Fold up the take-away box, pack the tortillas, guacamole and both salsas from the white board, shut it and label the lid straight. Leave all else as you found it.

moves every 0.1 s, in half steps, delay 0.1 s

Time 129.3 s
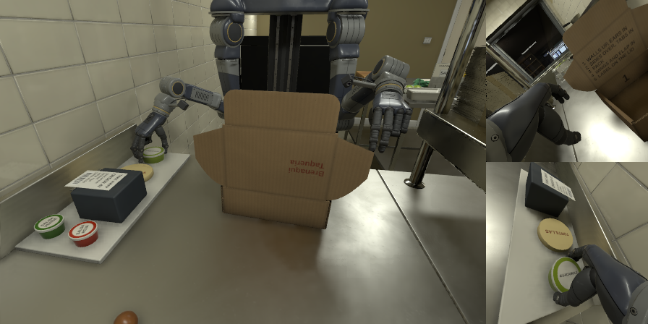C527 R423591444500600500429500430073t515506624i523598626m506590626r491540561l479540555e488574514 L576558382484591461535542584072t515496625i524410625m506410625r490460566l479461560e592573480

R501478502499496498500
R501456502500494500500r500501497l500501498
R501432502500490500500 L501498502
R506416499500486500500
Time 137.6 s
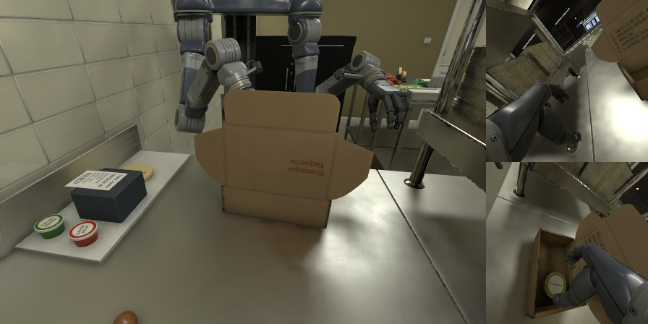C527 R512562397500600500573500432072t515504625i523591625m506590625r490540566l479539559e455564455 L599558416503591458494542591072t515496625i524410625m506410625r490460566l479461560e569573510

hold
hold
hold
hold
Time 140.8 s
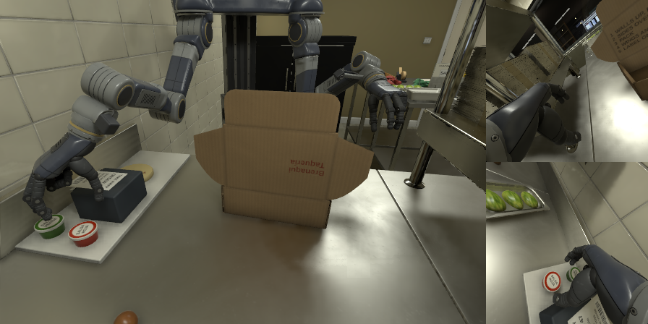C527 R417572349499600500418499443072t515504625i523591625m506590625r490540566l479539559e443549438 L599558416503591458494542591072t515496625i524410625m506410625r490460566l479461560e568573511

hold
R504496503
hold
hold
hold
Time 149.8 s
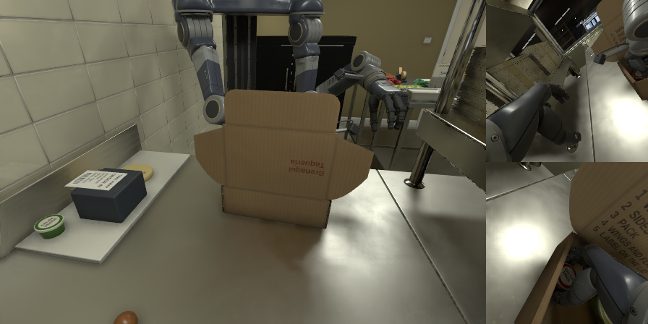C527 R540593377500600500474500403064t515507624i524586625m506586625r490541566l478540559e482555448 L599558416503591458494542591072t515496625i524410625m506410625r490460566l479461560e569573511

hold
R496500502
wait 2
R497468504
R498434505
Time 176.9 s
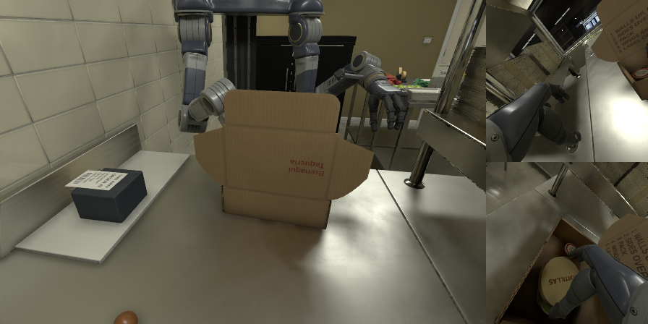C527 R515579388501600499595499468096t515483621i521606624m504611623r487610620l472605602e457564454 L599558416503591458494542591072t515496625i524410625m506410625r490460566l479461560e569573510

R496408514494522494500t500503501i500498501m500499500e495490487
R494412523491542487500t500507502i500497501m500498500
R493422529488552482500t500502501i500502499m500499500
R492434532486556482500t500506502i500500499m500497501
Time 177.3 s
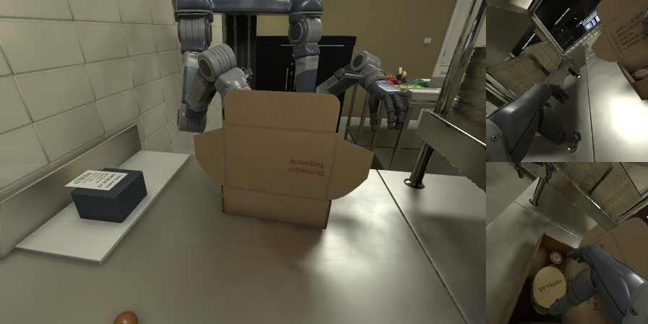C527 R514560392509599492582488444096t515489623i521604625m504608624r487608621l472605602e457564455 L599558416503591458494542591072t515496625i524410625m506410625r490460566l479461560e568573511

R494442531486556482500t500499500i500502500m500499501
R494450528487550484500i500498501
R496470518493530490500t500497499
Ri500501500
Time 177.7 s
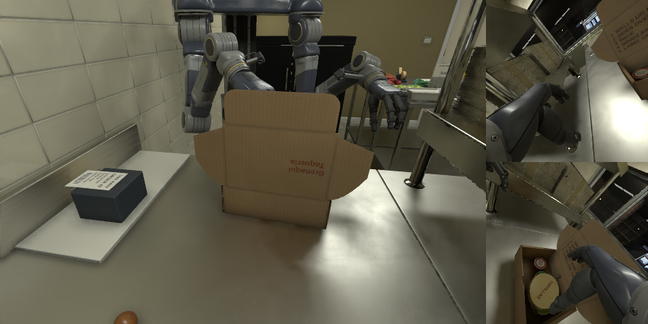C527 R513549396515597479556474421096t515489623i521604625m504607625r487608621l472605602e459568462 L599558416503591458494542591072t515496625i524410625m506410625r490460566l479461560e569573511

R500498500i500502500
hold
B500501499
B501505492
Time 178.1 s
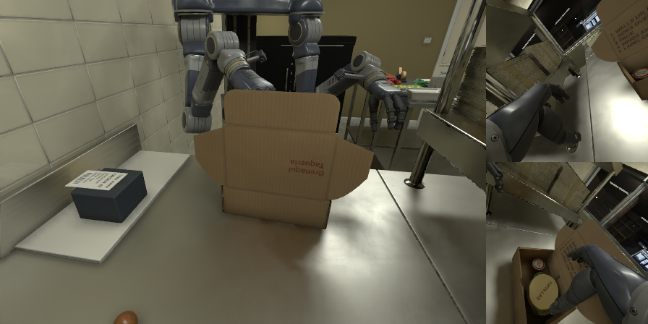C527 R513549396515597479556474421096t515488623i521606624m504607625r487608621l472605602e459568462 L599558416503591458494542591072t515496625i524410625m506410625r490460566l479461560e569573510

B503513478
B505522462
R505500502 B507530449
B508536440
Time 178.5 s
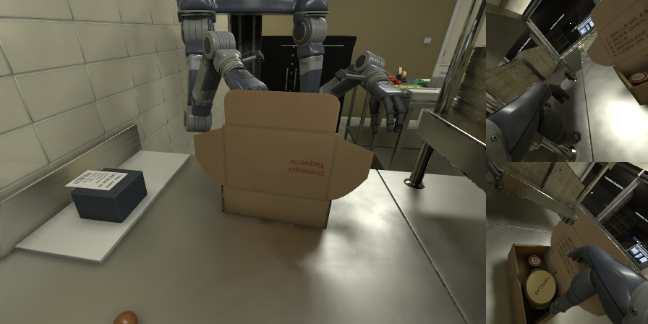C527 R508549396512597478547474416096t515488623i521606624m504607625r487608621l472605602e462568467 L595558407498591458504542591072t515496625i524410625m506410625r490460566l479461560e576573504

B509540433
B510541430
B510540432
B509536438
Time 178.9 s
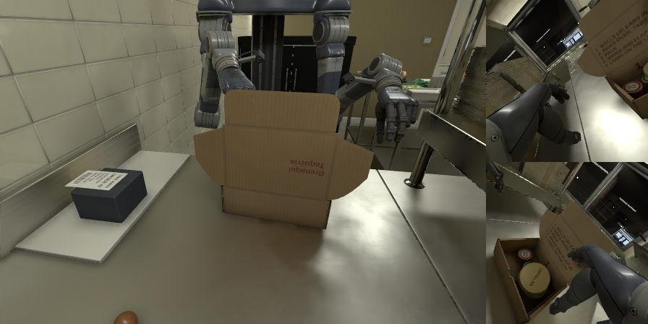C527 R499549399507597475527475407096t515488623i521606624m504607625r487608621l472605602e469568477 L586558389488591460525542587072t515496625i524410625m506410625r490460566l479461560e588573490

B507531447
B505524459
B503516473
B502507488
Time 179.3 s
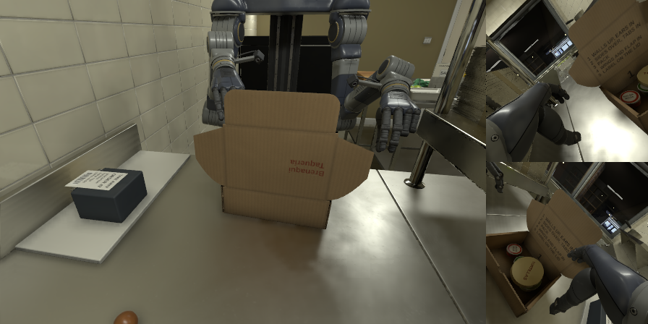C527 R495549400504597475516475405096t515488623i521606624m504607625r487608621l472605602e474568483 L581558381484591461534542584072t515496625i524410625m506410625r490460566l479461560e594573480

hold
hold
hold
hold
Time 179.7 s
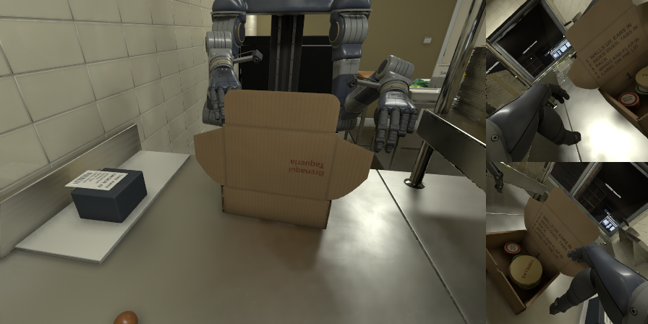C527 R494549401504597475516474405096t515488623i521606624m504607625r487608621l472605602e474568483 L579558381484591461534542584072t515496625i524410625m506410625r490460566l479461560e594573479

hold
hold
Ri501500500r500493501l500499501
Ri502500500m501500500r500464498l501482507
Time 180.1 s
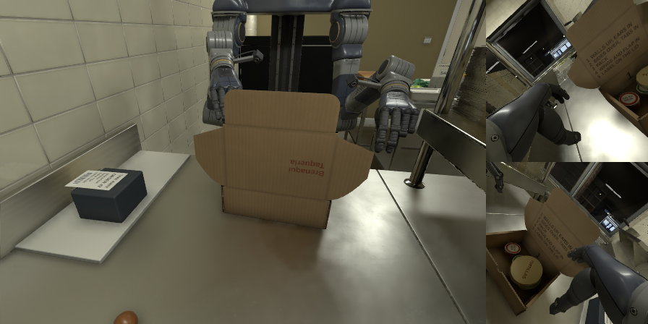C527 R494549400504597475516475405096t515488623i521606624m504607625r487606621l472605602e474568483 L580558381484591461534542584072t515496625i524410625m506410625r490460566l479461560e594573479

Ri503500500m502500500r502437473l504452502
Rr502445452l507437476
Rr502470452l505455451
Rr501494473l502483458
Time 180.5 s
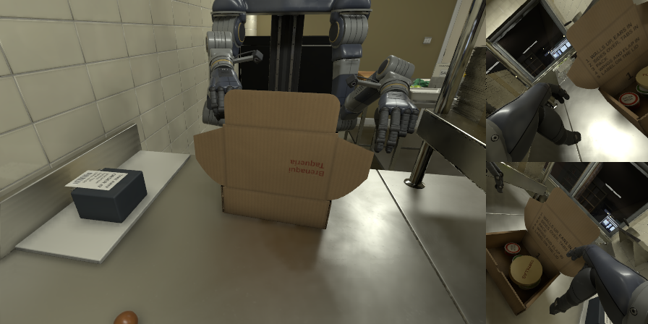C527 R494549400504597475516474405096t515488623i524606624m506607625r489541578l479539582e474568483 L580558381484591461534542584072t515496625i524410625m506410625r490460566l479461560e594573479

Rr501499492l500500481
Rr501500498l501500497
Rr500500498l501500498
Rr500501496l500501497
Rl500501497
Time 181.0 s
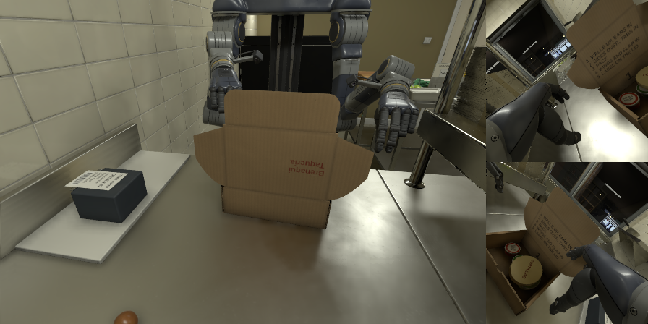C527 R494549400504597475516474405096t515488623i524606624m506607625r490540569l479538562e474568483 L580558381484591461534542584072t515496625i524410625m506410625r490460566l479461560e594573479

Rr500500498
hold
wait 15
R512490496497496499500t500510501i500491501m500495500
R527482490492492498500t500517501i500484501m500488500
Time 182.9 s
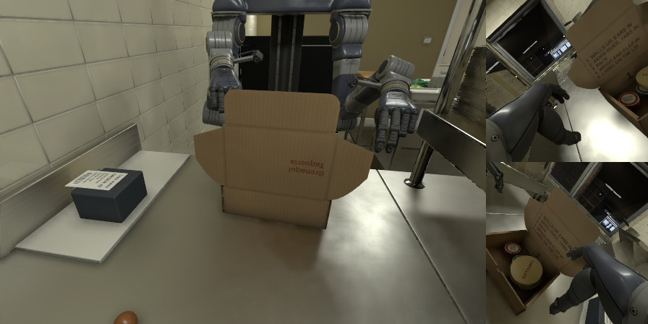C527 R494549400504597475516474405096t515488623i524605624m506607625r490540566l479539560e474567482 L580558381484591461534542584072t515496625i524410625m506410625r490460566l479461560e594573479

R537478485489490497500i500485501m500488500
R542474482489488497500t500513500i500488500m500488500
R547466477487488498500t500514500i500488500m500488500
R549460474485490497500t500515500i500488500m500488500
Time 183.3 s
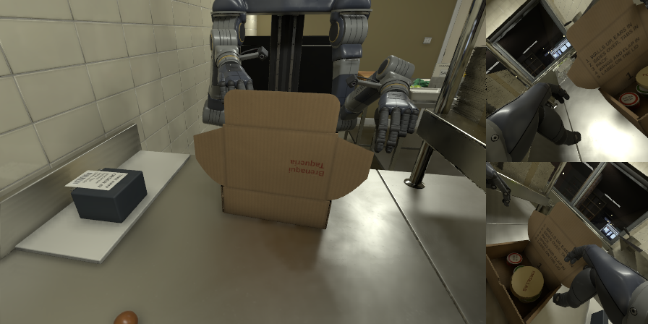C527 R503544396508594468523467409067t515507624i524587625m506592625r490540566l479539560e475565478 L580558381484591461534542584072t515496625i524410625m506410625r490460566l479461560e594573479

R546454471483498498500t500514500i500488500m500488500
R539448470484510500500t500510500i500488500m500488500 L495500503500502500500
R529444469486522499500t500508500i500495500m500488500 L472504506496514502500
R521440468486532499500t500501500i500495500m500489500 L446512509492528506500
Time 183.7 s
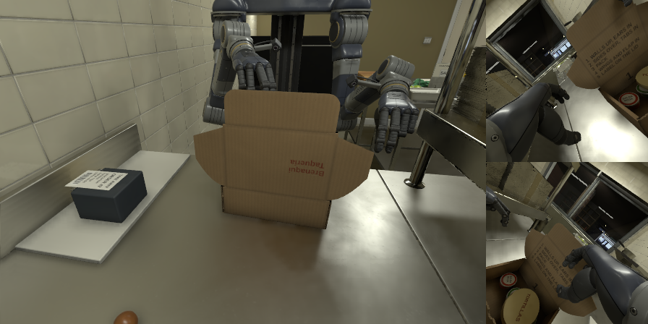C527 R513533389508590457521456412036t515523624i524571625m506576625r490540566l479539560e477561469 L578558381483591461536542583072t515496625i524410625m506410625r490460566l479461560e594573480

R514436467486538499500t500502500i500497500m500495500 L424516511489540508500
R510436468488542499500t500499500i500499500m501500500 L413520510487548509500
R506440465488542499500t500507499i499496499m500498499r500500499l500500499 L411524511490548510500
R505448459488540499500t500502500i500499500m500498500r500501500l501500500 L419530509490542510500
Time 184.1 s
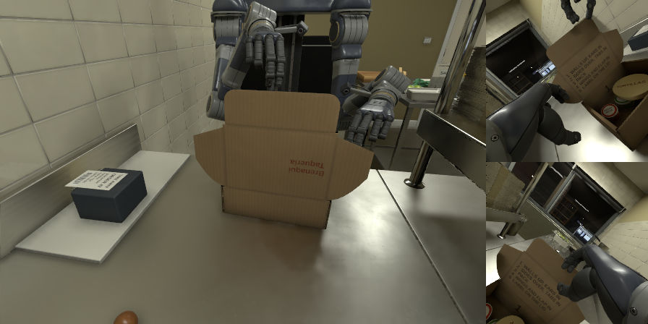C527 R515519380495585448494448415029t515525624i524569625m506570625r490540566l479539560e485551457 L561562383466586462557551565072t515496625i524410625m506410625r490460566l479461560e593573481

R497476452491528500500t500505499i500496499m500497499r500500499l500500499 L438538508490532507500
R490504451494514501500t500498500i500501500m500499500r500500501l500500501 L458542507494522506500
R488524461 L478538505
R490534473 L491528505500504500500
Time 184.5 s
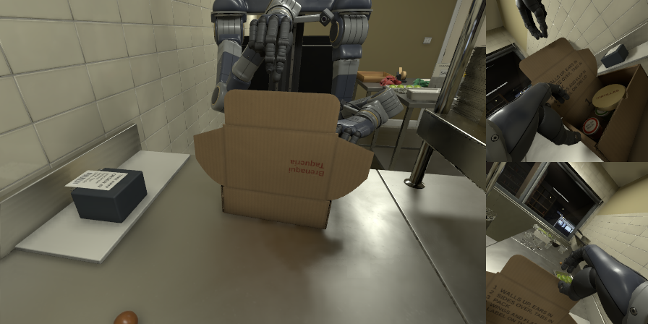C527 R514516369486583445480444420024t515528624i523566625m506567625r490540566l479539560e487548453 L548570383454582466566558548070t514495624i524410625m506410625r490460566l479461560e593573481

R492536484 L496526505t501504500
R495534491 Lt503509500
R497528495l500500499 Lt503512500
R496520497t500503501i500497501m500497501 Lt504514500
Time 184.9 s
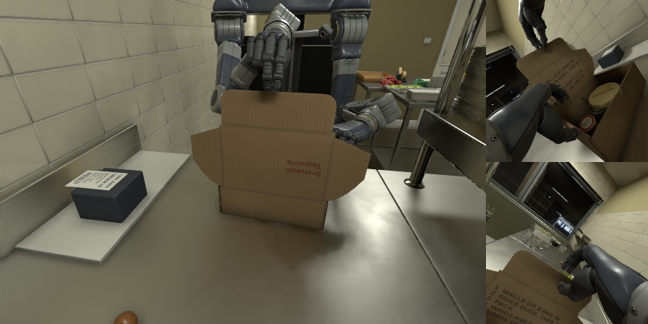C527 R514523366486582445480443420026t515526624i523567625m506567625r490540567l479539560e486551456 L549571384454582466567557548063t513488624i524410625m506410625r490460566l479461560e593573481

R497510499m500496501 Lt504515499
Rt500504500i500496500m500496500 Lt504517499
Rt500505500i500493500m500494500 Lt504518499
Rt500505500m500494500 Lt504519499
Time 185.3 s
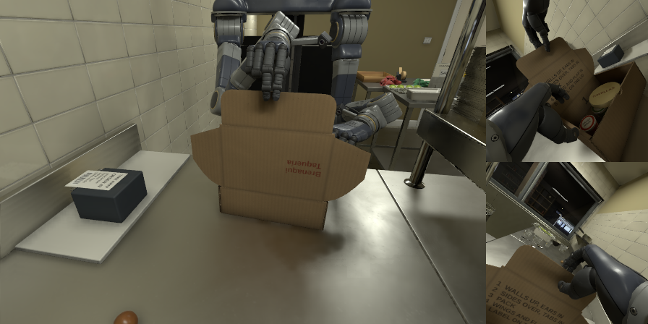C527 R513525366486582445480443420017t515530624i523563626m506562625r490540567l478539559e486552457 L548571384454582466567557548065t514489624i524410625m506410625r490460566l479461560e593573481

Rt500505500i500494500m500495500 Lt504520498
Rt500505500i500493500m500494500 Lt504521498
Rt500505500i500494500m500494500 Lt504522498
Rt500505500i500493500m500494500 L496522505501500502500t505522498
